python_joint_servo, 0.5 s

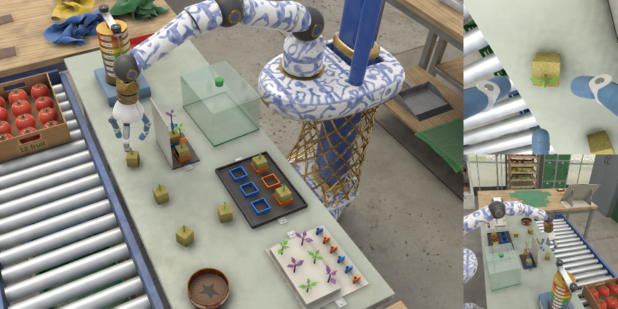R joints -7 60 -2 52 1 61 -119, 711 66 106, 12 0 -99, -57 82 -7, 61, tips 0 -39 147, 33 20 147, -34 19 147. Torso joints 545. Base. Camera 905 1181 1105, -31 -64 -70, -90 44 0
arm.servo_j([-0.124, 1.046, -0.040, 0.906, 0.022, 1.068, -2.085])
arm.gripper.move(0.061)
arm.move_thumb(0.000, -0.039, 0.147)
arm.move_index(0.033, 0.020, 0.147)
arm.move_middle(-0.034, 0.019, 0.147)
torso.move(0.545)
base.move(0.000, 0.000, 0.000)

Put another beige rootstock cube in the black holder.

arm.servo_j([-0.122, 1.074, -0.037, 0.929, 0.019, 1.012, -2.082])
arm.move_index(0.034, 0.019, 0.147)
